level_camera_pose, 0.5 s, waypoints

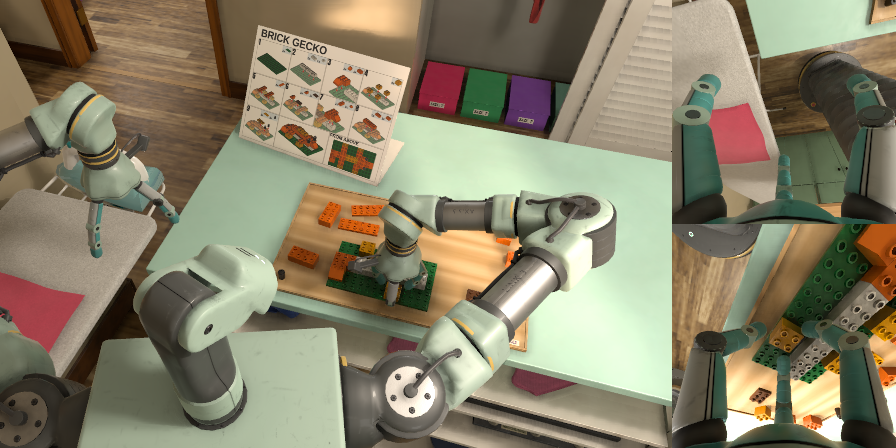R 135 925 616, 1 100 3, 23 -3 97, 47, tips 0 -31 146, 28 16 147, -28 16 146. L -370 735 636, 0 100 0, 100 0 7, 142, tips 0 82 147, 71 -41 147, -71 -41 147. Base. Camera 970, 1 76 65, 100 -2 0
R534731404501600503523497597047t500500500i500500500m500500500 L407684409500600500600500507142t500500500i500500500m500500500 B500500500

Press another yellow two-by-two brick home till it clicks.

R535728405500600500523500597030t500508500i493496500m507496501 L408684409
